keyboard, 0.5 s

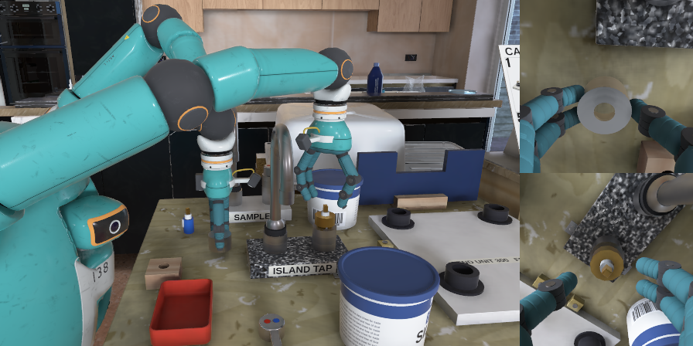R 125 270 726, 0 100 -1, -73 1 68, 54, tips 0 -36 145, 12 35 146, -12 36 146. L -82 363 744, 0 100 -1, 9 -1 -100, 38, tips 0 27 145, 12 -27 146, -12 -28 146. Base. Camera 1395, 0 30 96, 100 0 0

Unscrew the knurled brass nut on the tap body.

R> d1 f34 x12 thumb 0 2 1 index 0 -4 1 middle 0 -4 1 L> d1 f18 x15 thumb 0 8 3 index 0 -6 2 middle 0 -6 2
